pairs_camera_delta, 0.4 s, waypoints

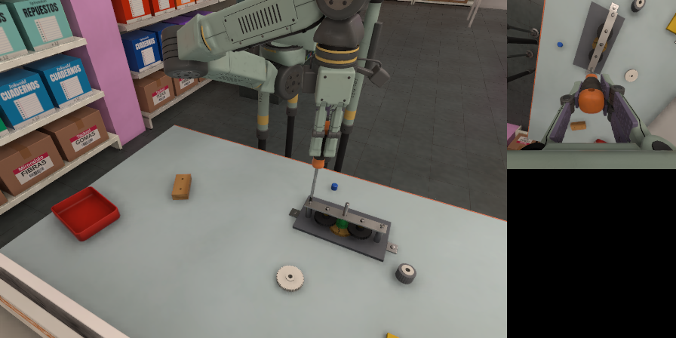R 128 -52 552, 1 78 63, -10 62 -77, 30. Base. Camera 520, 0 -78 -63

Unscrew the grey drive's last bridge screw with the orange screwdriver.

position x=-1 y=+0 z=+2 rotation rx=-0.5 ry=-43.6 rz=-34.9 grip=-29 | base forward=+0 left=+0 turn_left=+0.0
